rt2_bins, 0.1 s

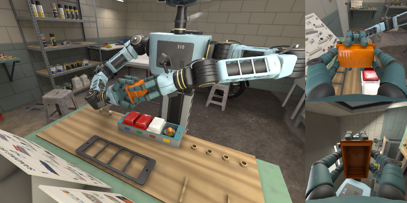R 465 -16 256, -6 92 39, -2 39 -92, 55, tips 19 -35 131, 19 36 131, -19 36 131, -19 -35 131. L 464 1 262, 6 -92 -40, -100 -6 0, 79, tips 19 47 131, 19 -49 131, -19 -48 131, -19 47 131. Base. Camera 878 236 464, -81 -37 -47, -43 90 4

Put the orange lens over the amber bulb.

0 128 128 128 128 128 128 132 128 122 129 128 138 129 128 137 129 128 118 129 128 128 128 128 128 128 112 128 132 128 128 122 128 128 122 128 128 134 128 128 128 128
